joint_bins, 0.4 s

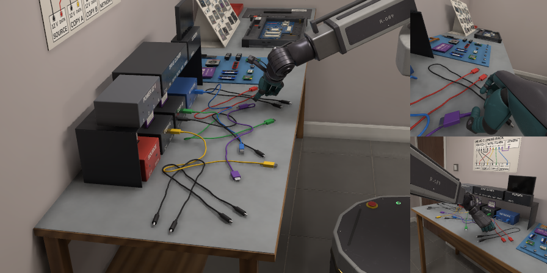R joints -33 69 52 -45 -73 145, 574 178 29, 46 7 -89, 6 -100 -5, 16, tips 17 23 104, 17 72 106, 6 37 87, -9 31 78, -18 32 70. Torso joints 697. Base. Camera 2 1821 777, 38 -80 -46, -91 -41 -4

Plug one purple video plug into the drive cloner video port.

129 129 124 130 135 120 43 128 128 128 128 128 128 128 128 128 128 128 128 128 128 128 128 128 128 128
